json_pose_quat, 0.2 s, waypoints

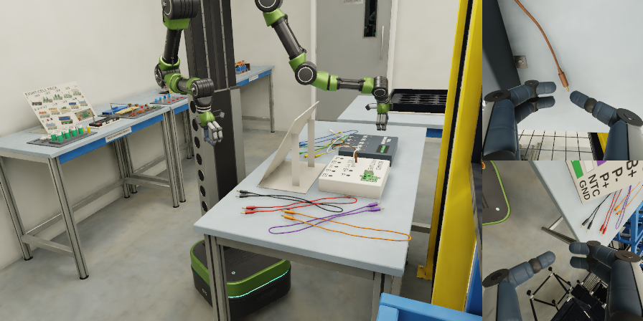R 259 -219 1006, 54 0 -84, 84 0 54, 18, tips 0 -19 130, 12 17 131, -12 17 131. L 429 630 915, 8 -1 -100, -41 91 -4, 19, tips 0 19 130, 12 -17 130, -12 -17 131. Base. Camera 1572 -923 1505, -79 49 -36, 55 83 -7
{"right": {"position": [0.259, -0.219, 1.006], "rotation": [0.201, 0.679, 0.677, 0.201], "gripper": 0.018, "thumb": [0.000, -0.019, 0.130], "index": [0.012, 0.017, 0.131], "middle": [-0.012, 0.017, 0.131]}, "left": {"position": [0.429, 0.630, 0.915], "rotation": [0.036, -0.208, 0.977, -0.012], "gripper": 0.019, "thumb": [0.000, 0.019, 0.130], "index": [0.012, -0.017, 0.130], "middle": [-0.012, -0.017, 0.131]}, "base": [0.000, 0.000, 0.000]}

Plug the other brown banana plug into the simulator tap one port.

{"right": {"position": [0.258, -0.219, 1.006], "gripper": 0.019}, "left": {"position": [0.430, 0.627, 0.909], "rotation": [0.029, -0.203, 0.979, -0.012], "index": [0.012, -0.017, 0.131]}}
